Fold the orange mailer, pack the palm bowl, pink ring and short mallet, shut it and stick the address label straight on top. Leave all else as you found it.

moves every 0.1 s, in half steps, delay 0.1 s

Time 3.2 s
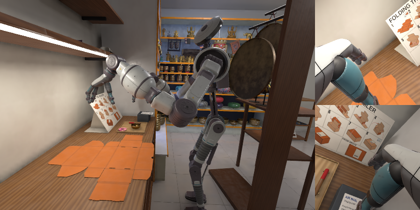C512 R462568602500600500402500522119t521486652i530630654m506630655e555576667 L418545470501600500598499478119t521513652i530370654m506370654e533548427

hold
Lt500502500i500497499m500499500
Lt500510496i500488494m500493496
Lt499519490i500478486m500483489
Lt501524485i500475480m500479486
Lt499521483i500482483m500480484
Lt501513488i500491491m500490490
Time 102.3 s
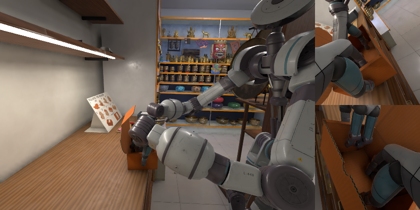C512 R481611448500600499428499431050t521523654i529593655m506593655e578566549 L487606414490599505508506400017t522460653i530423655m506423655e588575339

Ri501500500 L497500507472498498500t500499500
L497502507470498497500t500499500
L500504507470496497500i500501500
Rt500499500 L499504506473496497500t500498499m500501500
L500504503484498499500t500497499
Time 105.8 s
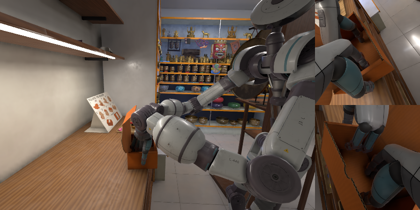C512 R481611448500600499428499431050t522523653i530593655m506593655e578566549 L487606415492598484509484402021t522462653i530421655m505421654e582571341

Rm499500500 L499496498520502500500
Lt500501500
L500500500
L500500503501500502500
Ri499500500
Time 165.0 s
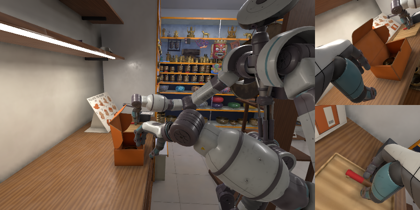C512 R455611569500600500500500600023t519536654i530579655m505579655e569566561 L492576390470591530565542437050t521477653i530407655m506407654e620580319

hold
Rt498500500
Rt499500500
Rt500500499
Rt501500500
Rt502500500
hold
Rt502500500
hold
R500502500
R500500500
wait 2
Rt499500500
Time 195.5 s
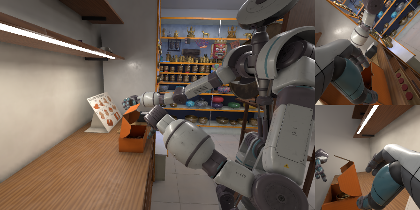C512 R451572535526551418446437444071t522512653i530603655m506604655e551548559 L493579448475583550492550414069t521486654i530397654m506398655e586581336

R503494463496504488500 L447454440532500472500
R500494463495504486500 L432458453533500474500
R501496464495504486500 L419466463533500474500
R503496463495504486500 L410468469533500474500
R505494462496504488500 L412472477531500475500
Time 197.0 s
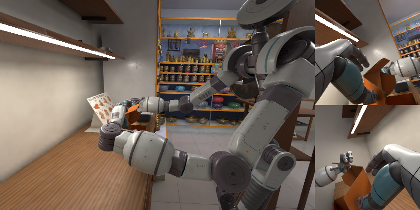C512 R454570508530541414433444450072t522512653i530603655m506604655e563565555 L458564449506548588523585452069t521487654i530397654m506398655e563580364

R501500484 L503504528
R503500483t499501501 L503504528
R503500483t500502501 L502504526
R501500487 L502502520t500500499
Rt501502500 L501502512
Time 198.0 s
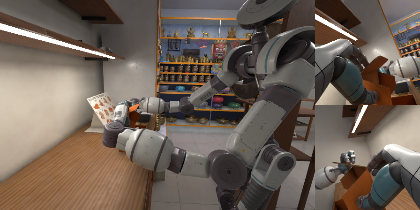C512 R454570504530541414434444450070t522513652i530603655m506604655e564566554 L459565457506548588522585452069t521487653i530397654m506398655e563581367

R523508498500500524500t499497501 L529518499502498523500t500500501
R524506500500500527500t498496502 L532520499503500528500
R524508500500500527500t498500503 L530520500501500529500
R522510499500500527500t498501503 L528520502500500527500
R522512499500498527500t498504502 L527522500502500526500i500501501
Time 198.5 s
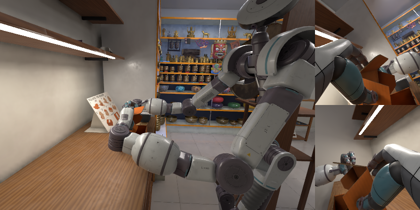C512 R460573504520547414447431450073t521510654i530603655m506604655e571572554 L466570456495547588504588453069t521487653i530397654m506398655e571586367

R520514498500498527500t499505500e518512501 L526522501502502526500t500501500
R520514498500498527500t500505499 L524524502500502527500
R520514500500500527500t501503499 L523524501500500527500i500502500
R516512501501500522500t502502500 L518522501501500522500
Rt503501500 L508512501
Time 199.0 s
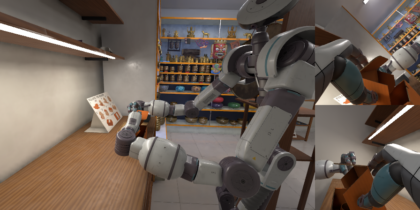C512 R464576504507551415465421450069t520514655i530603655m506604655e576575554 L472575456484544588483587454070t521487653i530396655m506398655e577590369

Rt503502500 Li500502500
Rt503502500 Li500502500
Rt502503500
Rt501502500 Lt500499500i500503500
R500498500501500502500t499502500 L503502500498500501500
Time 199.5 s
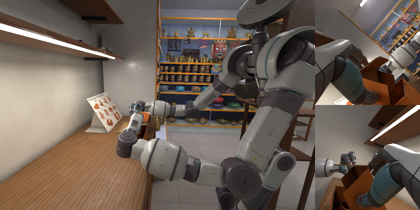C512 R465577504506552415467420449068t523515655i530603655m506604655e576575554 L472576456483543588480586454070t521488653i530397655m506398655e577590369

R501496502511496502500 L506500498487498502500t501499500
R504494505522494504500t498502500 L512498496475494503500
R505492506527492507500t497502500 L517496493469490505500i501502499
R509498506530492510500 L523504494468490504500e513488439
R515504507531494519500t499501500 L529512492469490505500
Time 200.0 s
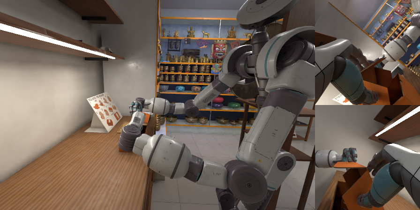C512 R466576505508565424473428436066t520517655i530603655m506604655e575571559 L474576455477558579481576438069t522487653i530398654m506397655e579588359

R518506504532494526500 L533518494469490508500i500502500
R524514502527496530500t501500500i500500499 L534528495472490506500
R523516501521498532500 L530530498476492505500i500500501
R523522501513500532500 L528536497481494504500i500499501
R517518500510498527500 L522532499485494503500i500498500
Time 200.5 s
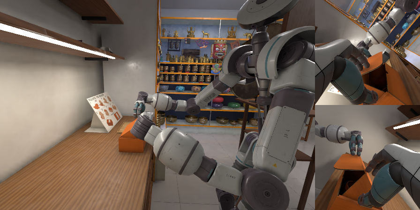C512 R470580506491581442491441420066t521518655i530604654m506604655e583572565 L482583453468573560483558420070t522487653i530399655m506395655e585587348

R498502501499500508500 L499502498496498498500m500504499
R476480500489500488500i500500501 L476468500507502493500
R463472500482500476500 L460450499512504489500
R460476499480500472500 L461452501513502488500m500503500
R460478499477500475500 L467450499518494487500
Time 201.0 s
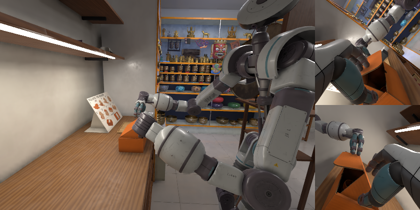C512 R467578506493577437490437423066t521518655i530604655m506604655e577570562 L479578453471574561486560421069t522487653i530397654m506397654e580585350

R458480501475502479500 L476448500519488486500
R459490505473504487500 L489454498519480489500m500499500
R461500511474504499500 L501462502517476493500m500498500
R466514517475504513500 L519478506514470495500
R468522521477502526500 L531484512510464497500
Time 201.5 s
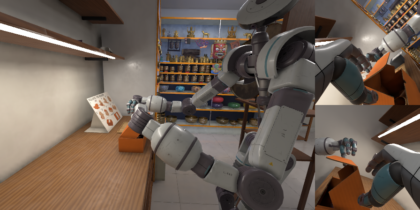C512 R457574507500561421481422440066t521518655i530604655m506604655e567569553 L475567453469567568503572431069t522487653i530397654m506398654e585589352

R473528517483502535500 L539488513512462499500
R475526506489500540500 L539486513513462501500
R476524498495500541500e469484481 L539488513510462500500
R478526496498498541500 L535488511510464500500
R479528495501498542500 L523492508507476500500
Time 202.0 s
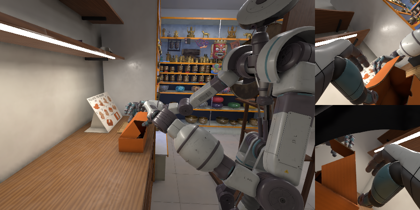C512 R449580509482547414508413451066t521518655i530604655m506604655e558566546 L484563456449562559526577442069t522487653i530397654m506398654e606598359

R480528492501500539500 L510498503503490500500
R481524487500500530500
R486518478499498518500
R494512467500500503500 L500502500
R503506466501500492500
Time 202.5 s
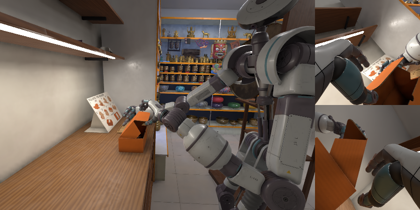C512 R444585505471539413531418453066t521518655i530604655m506604655e552563540 L485562456444561557530579446069t522487653i530397654m506398654e610600362

R505502476501500492500
hold
R499502498500500497500
hold
hold
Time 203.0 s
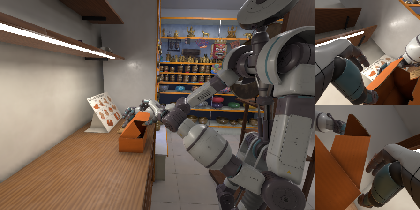C512 R445586501473541413527416452066t521518655i530604655m506604655e553565539 L486562457444560557530579446069t522487653i530397654m506398654e610600362

R502498496501498502500 L531506505
R504498492502496503500 L557512518
R506498491504494505500 L554516547498498494500
R504498492504494505500 L530514579497496490500e505514558
R501500492504496502500 L512516602495496486500e473506552
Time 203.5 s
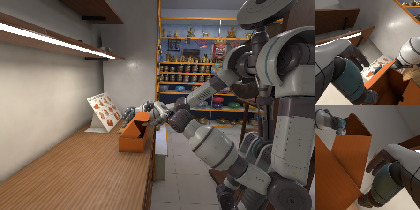C512 R446586499475542413531418451066t521518655i530604655m506604655e552564539 L495565463445562556532578446069t522487653i530397654m506398654e617603369

R501506492504496502500 L504518608494496485500e456500542
R503502490502494503500 L504516604495496486500e447496536
R504500492504494505500 L503518592495498489500e448492523
R508504494 L498520566e455490503
R510504497501500504500 L491520541500500503500e465490486
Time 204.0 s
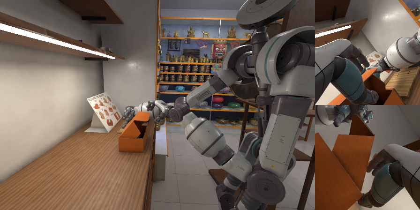C512 R447586497477544413535421450066t521518655i530604655m506604655e552563538 L496570489451571551542571443069t522487653i530397654m506398654e605602377

R510508500501500504500 L490532520e483494480
R507506500501500504500t501500500 L491536511501500504500e498500487
R504498499t502500500 L492536506
R504502499500500503500 L493544500500500500500
R503502500498500504500 L492542499499500496500m500500501
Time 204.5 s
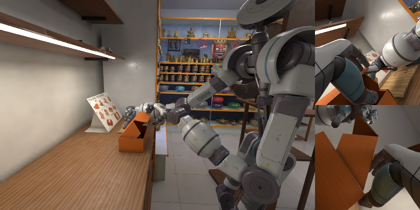C512 R448587497475544414538422450066t521518655i530604655m506604655e554566539 L494578493449569551540572443069t522487653i530397654m506397654e604601373

R503502500499500506500t503500500 L490538500498500494500
Rt503500500 L488532501497500492500
R503502500500500503500t504500500 L486530501496500491500
R503502500499500506500t505499500 L484526502496500491500
R503504500500500507500 L484522502494500492500
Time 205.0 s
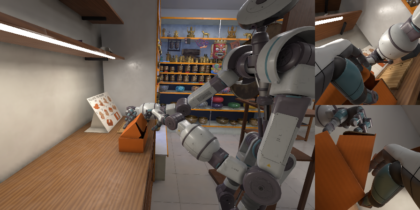C512 R449587497474543413541424450066t521518654i530604655m506604655e554566539 L491587493453573550544568442069t522487653i530397654m506397655e602600373

R504504499500502507500t505500501 L486522501494500492500
R504504499500502507500 L486518501496498491500
L490514500497498492500
Rt504500500
Lm499499500
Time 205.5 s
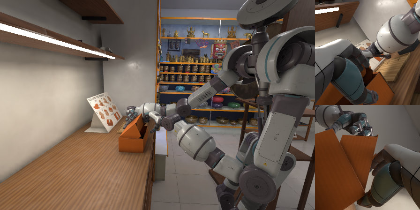C512 R449588497471542414546427449067t523517655i530604655m506604655e555567539 L489591493457577547549564440069t522487653i530397654m506398655e599600374

Rt502500500
R503502500498502501500
R512504499499504508500t501501500 L504508495498504497500
R519506496499508516500t501501500 L509518489497506492500
R519506496499506518500 L509518489497504492500
R513506498500504520500t501501500i501500499 L509514496497502492500m499499500
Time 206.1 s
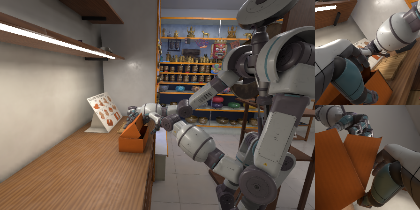C512 R451588497466540415550431448067t522517655i529604655m506604655e561572540 L490594492461579547549561438069t522487653i530397654m506398655e598599370

R507508500499500518500e515508507 L507510500
R507510500500500517500i502500499e512506506 L507510500
R507510500500500517500t502500500i503499500 L509510499
R509510499500500517500 L509506499
Rt503500500i503496501 L506504501m500497500
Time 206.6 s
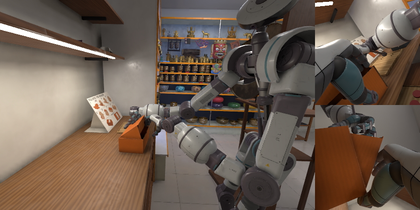C512 R453589497459534415560440447067t522517655i530605654m506604655e563573541 L493597491463581546550559437069t522487653i530397654m506399654e600599369

Rt502501500i500498501 L501500502
Ri499497501
Rt503501500i499496501 L498498501499500498500m499496500
Rt504501500i500495500
Rt505501500i501494500
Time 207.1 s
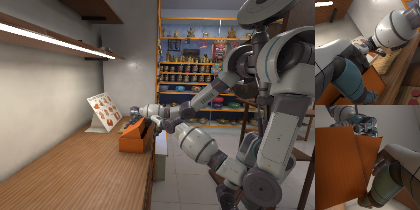C512 R453589497459533415562441448067t520517654i529604655m506604655e564573541 L494598491464581546550559436069t522487653i530397654m506398654e600599369

R503506500500502503500t507501500i503495499 Lm500496500
R506506498501504512500
R510506497501506522500 Lm500496501
R515506497502506526500t500502500i501503501
R515508497502506526500t497502500i501505501 L497496500
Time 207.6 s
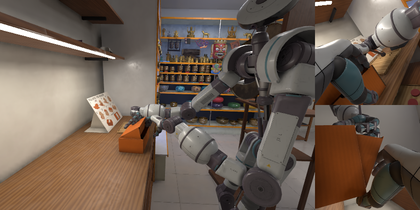C512 R454588497454530416566448446066t525516654i530601654m506604655e567576541 L494598491464581546550558436069t522487653i530397654m506398654e600599369

R510510497500504524500t495502500i501506501 L499496496
R510512497500502524500i504506500 L500496493500504500500m499493500
R509514499502502526500t500501500i505505499 L500494490m498491500
R508514497502502526500t503500500i506503499 L497494490502504499500
L497494492m497490500
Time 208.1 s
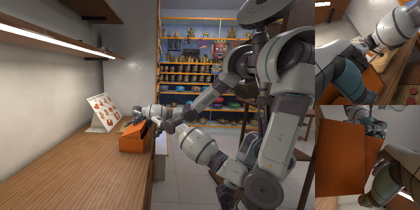C512 R455588496449523417573461444067t521518654i529607655m506604655e569578541 L496599490465581546548558434067t522487653i530397654m507401655e600598365

Ri505499499 Lm496489500
Ri505498499
Ri504497500 Lm496489499
R507514500500502510500 L492490499
R509512499499504513500i503500501 L499486496m496489499
R509510499499504516500i502501501 L510480490m496489500
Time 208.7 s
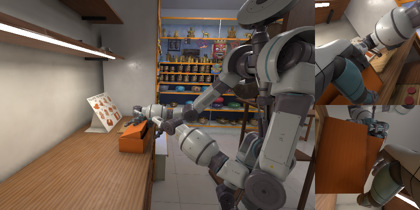C512 R455588496448521417574464444064t523518654i530602654m506604655e570578541 L497599489465581547547558434069t522487653i530397654m506399654e600598364

R509508499500506517500i501502501 L525468480m496489500
R508504497500506517500i501504501 L532454469
Ri500504500 L522436459496500495500
R502498499i499503499 L503424453491504491500m502505500e463480470
Ri498502498 L467432455490504493500m503508500
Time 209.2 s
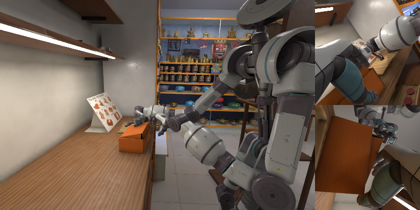C512 R457588496444517419575470442066t523518654i531606655m506604655e574581541 L503588482467582546548557433074t522487653i530397654m502388654e600596358

Ri498499499 L439458463493502493500m503508500
Ri499497500 L420484472494502495500t499500500
Ri500497501 L422506478495502496500
L457534485
R500500500i501499500 L493554490
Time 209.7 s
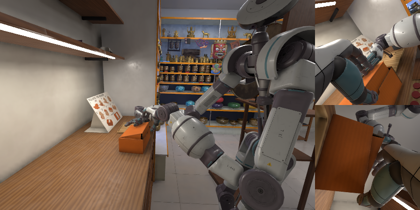C512 R456588496443516419575471441066t523518654i529604655m506604655e574581541 L486582474471587541549550429070t521487653i530397654m506397654e585589354

R496490501500500497500 L515560497
R491478504500500493500 L516550498
R485470516498500484500 L512542499
R485472531498500477500 L507538500
R492476553497500472500e484474532 L504530499i500502501
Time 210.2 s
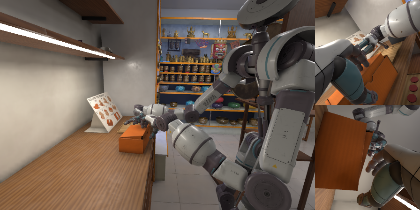C512 R454583498445520419573464442065t523518654i530603654m506604655e570578542 L489595473471586542549551429070t521487653i530396654m506397654e591591352

R501482569495500469500e491474539 L504528499499500498500
R506486577495500466500 Li500501500m500501501
R505488575495500466500 L501502502m500502501
R505486575496500468500 L500474503
R505488575495502466500 L500450510m500502500
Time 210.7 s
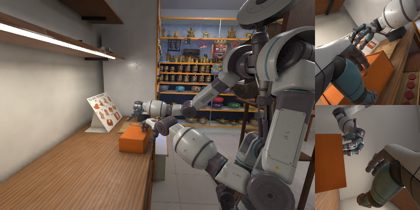C512 R455579516453532418560443444065t523518654i530603654m506604655e568571552 L490598472472587541549550429069t521487653i530398655m506396655e592592352

R505488575495502466500 L501438536492506496500
R504490571496500468500 L505448565484514492500e422484556
R501496546499500481500 L505452588479518488500
R499500518500500493500 L506458597478520486500m500499500
R500504500 L507458599476520488500
